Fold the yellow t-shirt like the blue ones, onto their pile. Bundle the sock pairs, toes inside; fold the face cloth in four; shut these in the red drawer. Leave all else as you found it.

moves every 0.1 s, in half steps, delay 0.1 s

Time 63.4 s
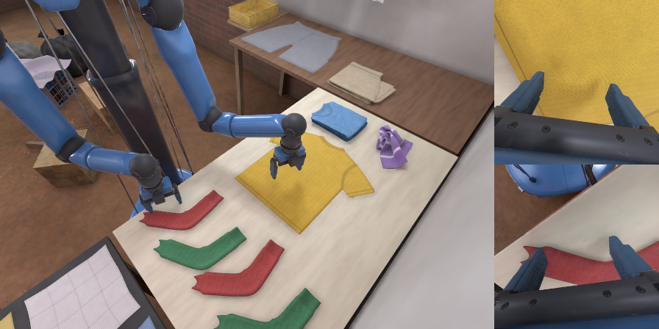C552 R422704363500600500593500537094e349657393 L533691390500600500593500537094e465654424

hold
R500496500 L500496500
R500488500e500488500 L500488500e500488500
R500476500e500474500 L500476500e500474500
R500466500e500464500 L500466500e498464500
R498458500e500460500 L498458500e500460500
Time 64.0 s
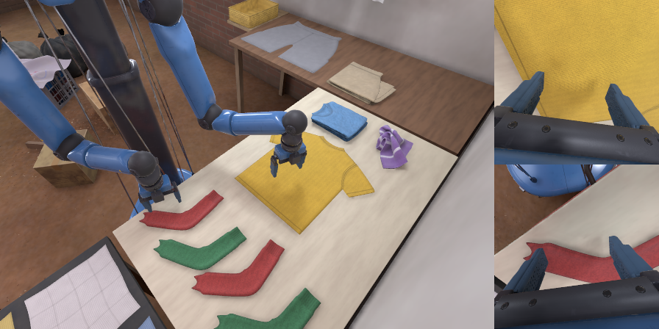C552 R422699363500600500593500537094e349652393 L533686390500600500593500537094e465649424

R498448500e500458500 L498448500e502458500
R500450502e500460500 L500450500e502458500
R502458500e500460500 L500456500e502460500
R500462500e500460500 L500462500e500460500
R500460500e500460500 L500460500e500460500
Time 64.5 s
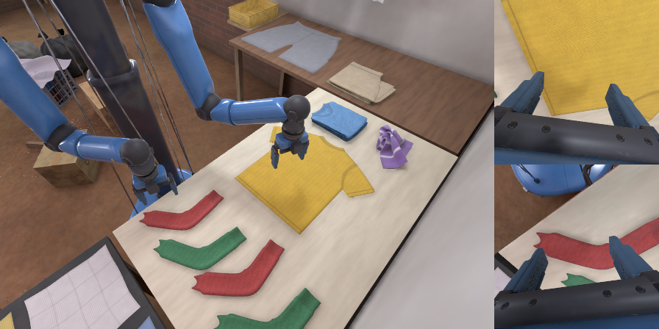C552 R422687363500600500593500537094e349643393 L533674390500600500593500537094e465640424

R500458500e500460500 L500458500e500460500
R500458500e500460500 L500458500e500460500
R500460500e500460500 L500462500e500460500
R500462500e500460500 L500462500e500460500
R500462500e500460500 L500460500e500460500
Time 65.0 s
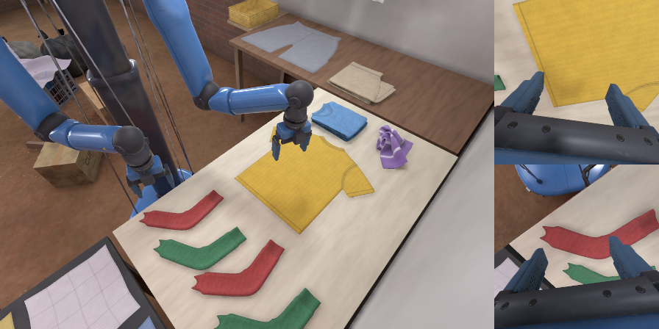C552 R422676363500600500593500537094e350632393 L533663390500600500593500537094e465629424

R500458500e500460500 L500458500e500460500
R500460500e500460500 L500460500e500460500
R500460500e500460500 L500460500e500460500
R500460500e500460500 L500460500e500460500
R500460500e500460500 L500460500e498460500
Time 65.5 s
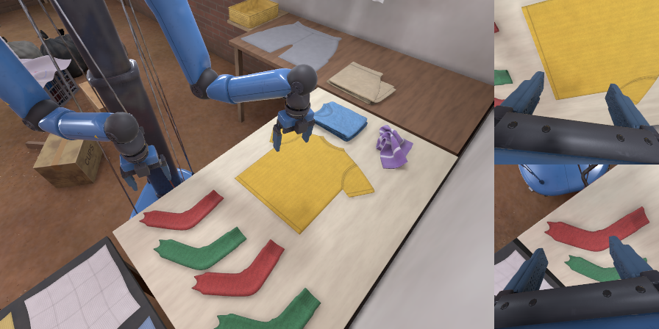C552 R422664363500600500593500537094e350621393 L533652390500600500593500537094e465618424

R500466500e498460500 L498466500e498460500
R498476500e496464501 L498476500e496464503
R498488502e498478500 L500486500e498480502
hold
R500498500
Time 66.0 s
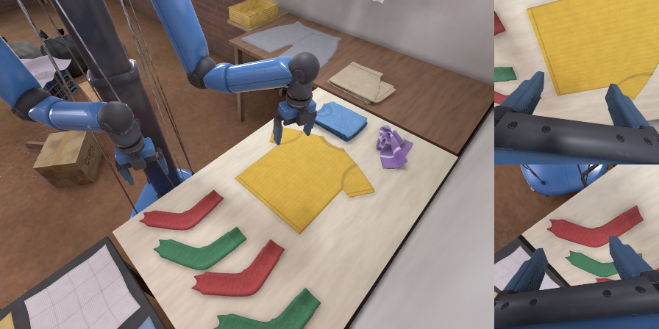C552 R422658363500600500593500537094e349611393 L533645390500600500593500537094e465608424

hold
hold
hold
B500501501
B499504502
L500500502 B498509504
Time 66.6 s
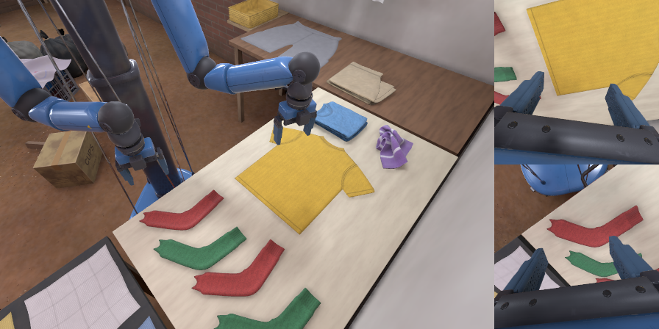C552 R423658363500600500593500537094e350611393 L534645390500600500593500537094e465608425

B497514507
B496519510
B495524512
B495528513
B494531515
